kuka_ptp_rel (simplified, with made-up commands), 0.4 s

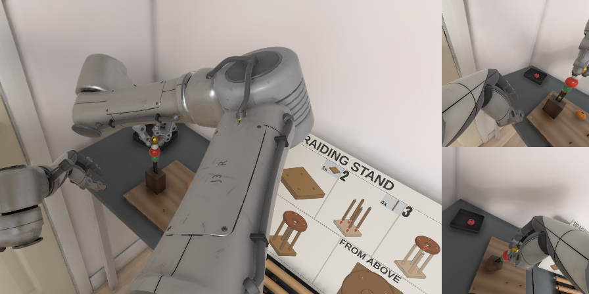R joints 95 20 -100 92 63 -84 130, 676 54 183, 0 1 -100, 85 -53 -1, 7, tips 17 39 134, 26 62 135, 6 63 135, -11 47 60. L joints 13 32 -46 120 -15 -75 118, 585 152 89, 47 -48 -74, -71 -70 0, 15, tips 15 -29 134, 16 -73 136, 7 -47 80, -11 -43 71. Torso joints 784. Base. Camera 128 -263 737, 72 20 -67, 35 -93 10

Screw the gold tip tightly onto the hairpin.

R: PTP_REL {A1 -0.32, A2 -7.64, A3 3.53, A4 -14.10, A5 12.48, A6 -12.11, A7 15.50}
R: GRIP(0.0)
R: SET_thumb({thumb_x 0.0, thumb_y -12.1, thumb_z 4.4})
R: SET_index({index_x 1.4, index_y 6.4, index_z 2.0})
R: SET_middle({middle_x -0.5, middle_y 7.0, middle_z 3.2})
L: PTP_REL {A1 0.13, A2 -0.09, A3 -0.07, A4 0.17, A5 -0.02, A6 -0.35, A7 -0.09}
L: GRIP(15.3)
SET_torso({t1 -1.1})
